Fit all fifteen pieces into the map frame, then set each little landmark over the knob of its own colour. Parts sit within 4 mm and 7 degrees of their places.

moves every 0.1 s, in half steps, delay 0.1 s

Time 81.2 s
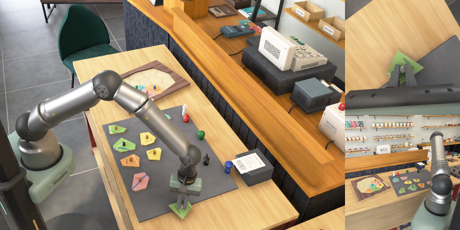C541 R513777441491597477401494513010e450666480

R490472598498476501500
R489486605498474501500
R489496607498472501500
R490496609499472498500
R490498609499474498500
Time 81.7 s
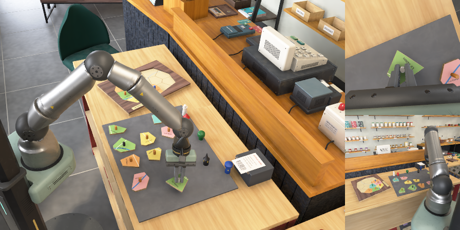C541 R510771468497596474401494490010e443657494

R489498607499474498500
R490498609500474500500
R492496608499472498500
R490498609497472499500
R490498609497474499500
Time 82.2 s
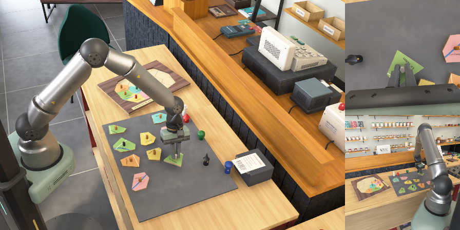C541 R507770498505596473407495464010e437653507

R490498609499474498500
R489498607499472498500
R490498609499472498500
R490498609499474498500
R490498609499474498500
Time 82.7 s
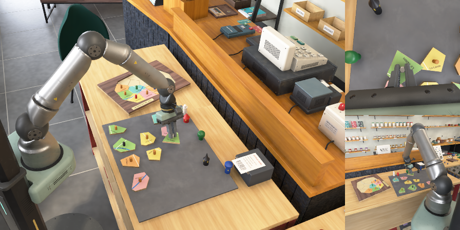C541 R504769528514596474419496441010e432653520

R490498609501472497500
R490498609501472497500
R490498609499472498500
R490498609499474498500
R490498611501474497500
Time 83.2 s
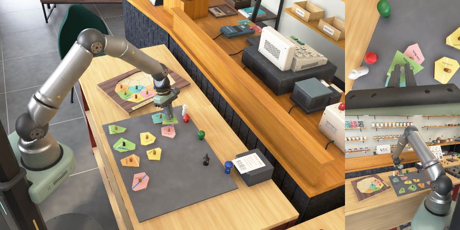C541 R501769559522595479437497422010e430657531

R490498611501472497500
R490498609499472498500
R490498609499472498500
R490498611501472497500
R490498609501474497500
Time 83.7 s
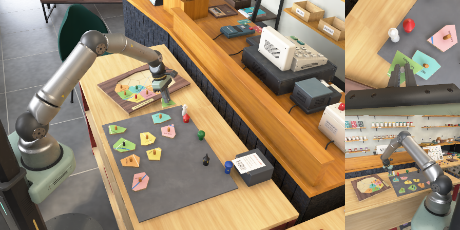C541 R499768589528595485460497408010e429665542

R489498611501474497500
R489498611501472497500
R488500609501472497500
R489506607501474497500
R489514601502476499500
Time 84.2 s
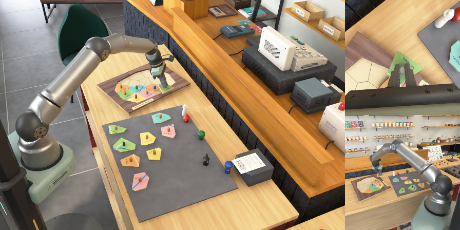C541 R495767620533594493485498401010e428679555

R494518576502480499500
R496518550503486497500
R497512524
hold
hold
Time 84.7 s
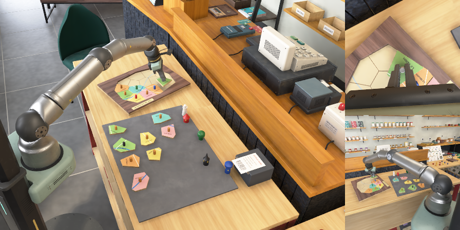C541 R493771638535594500500500400010e427695563

R502498499
hold
hold
R500512500498500501500
R500524500
